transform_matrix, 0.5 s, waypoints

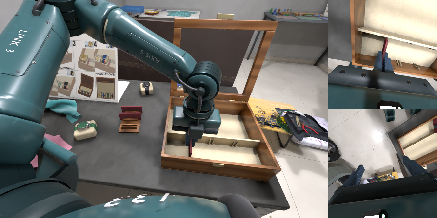R 386 -287 364, 0 0 -100, 0 100 0, 110. L 351 64 86, 0 0 -100, 31 -95 0, 4. Base. Head 25 43. Camera 104 35 438, 66 31 -68, 42 -91 0
right matrix: -1.000 0.000 0.001 0.386 0.000 1.000 0.000 -0.287 -0.001 0.000 -1.000 0.364; gripper: 0.110
left matrix: 0.950 0.311 0.005 0.351 0.311 -0.950 -0.004 0.064 0.003 0.005 -1.000 0.086; gripper: 0.004
base: 0.000 0.000 0.000
head: 0.439 0.749

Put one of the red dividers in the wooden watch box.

left matrix: 0.950 0.312 0.005 0.351 0.312 -0.950 -0.003 0.064 0.004 0.004 -1.000 0.073; gripper: 0.000
